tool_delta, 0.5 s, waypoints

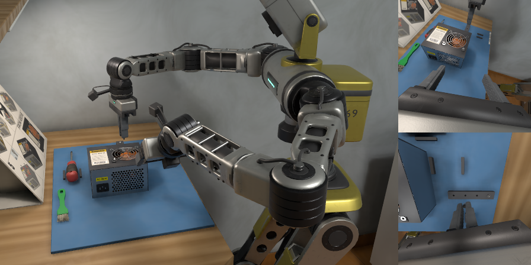R -227 525 1203, 0 100 0, -51 0 86, 7. L -91 465 915, -30 64 70, 92 0 39, 88. Base. Camera 612, 1 40 92, 100 -2 0

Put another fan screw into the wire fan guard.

R509401454499500471493 L500500500 B500500500
